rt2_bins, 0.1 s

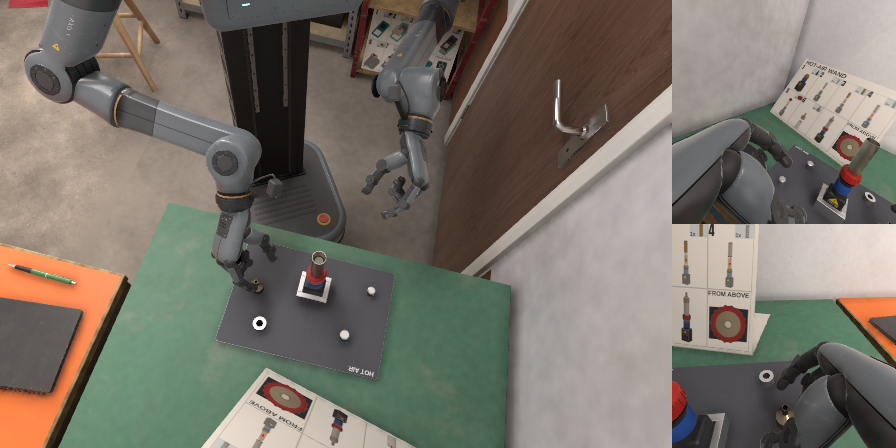R 468 -163 77, 39 39 -84, 58 -81 -10, 31, tips 17 14 123, 26 79 125, 6 44 75, -13 40 67. L 433 80 168, 24 -75 -61, -95 -30 0, 28, tips 17 -16 123, 26 -76 125, 6 -44 74, -13 -40 66. Camera 744 -187 864, -37 22 -90, 33 94 10

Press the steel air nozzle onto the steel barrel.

0 127 122 126 129 127 132 170 128 128 128 128 128 128 128 128 128 128 128 128 128 128 128 128 128 128 181 128 128 128 128 128 128 128 128 128 128 128 128
